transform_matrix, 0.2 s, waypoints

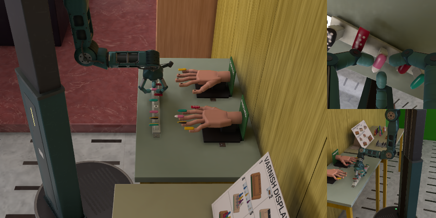R 362 -96 33, 7 3 -100, -59 -80 -7, 28, tips 0 -23 136, 19 11 136, -19 11 136. Base. Camera -514 -1333 1151, 47 62 -63, 81 -59 3
matrix: 0.801 -0.594 0.072 0.362 -0.597 -0.801 0.033 -0.096 0.038 -0.069 -0.997 0.033; gripper: 0.028; thumb: 0.000 -0.023 0.136; index: 0.019 0.011 0.136; middle: -0.019 0.011 0.136
base: 0.000 0.000 0.000

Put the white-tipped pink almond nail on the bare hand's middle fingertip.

matrix: 0.801 -0.594 0.071 0.362 -0.597 -0.802 0.032 -0.096 0.038 -0.068 -0.997 0.032; gripper: 0.029; thumb: 0.000 -0.023 0.137; middle: -0.020 0.011 0.136
